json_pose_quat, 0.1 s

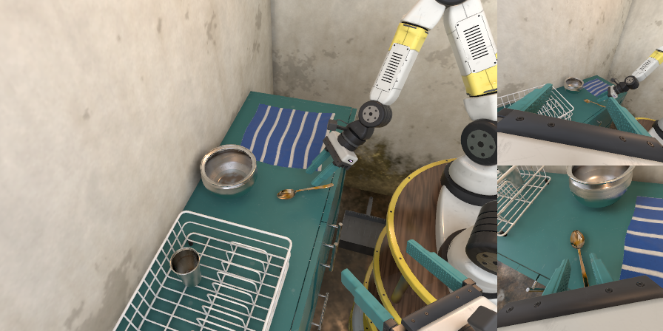R 521 -57 69, 53 36 -77, 56 -83 0, 40. L 328 389 431, 69 -67 -29, -71 -70 -8, 110. Camera 388 698 963, 28 -61 -74, -94 -34 -7
{"right": {"position": [0.521, -0.057, 0.069], "rotation": [0.100, -0.898, -0.276, -0.327], "gripper": 0.040}, "left": {"position": [0.328, 0.389, 0.431], "rotation": [0.201, 0.732, -0.332, 0.560], "gripper": 0.110}}

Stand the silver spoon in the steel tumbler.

{"right": {"position": [0.518, -0.058, 0.052], "rotation": [0.101, -0.898, -0.278, -0.327]}}
